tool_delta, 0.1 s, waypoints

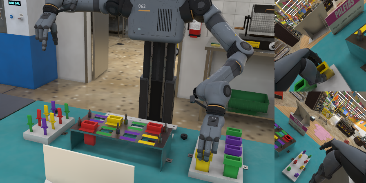R -369 252 1203, 0 100 0, -25 0 -97, 71, tips 17 -13 122, 29 105 124, 6 44 75, -13 40 67. L 252 530 837, 1 100 0, 32 0 95, 30, tips 16 -24 124, 26 -70 124, 6 -69 125, -13 -40 67. Base. Camera 622, 1 35 94, 100 -4 0

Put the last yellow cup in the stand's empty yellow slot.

R501500500500500500501t500500500i500501500m500500500r500500500 L500500500501500499485t500498499i500499500m500500500r500500500 B500500500
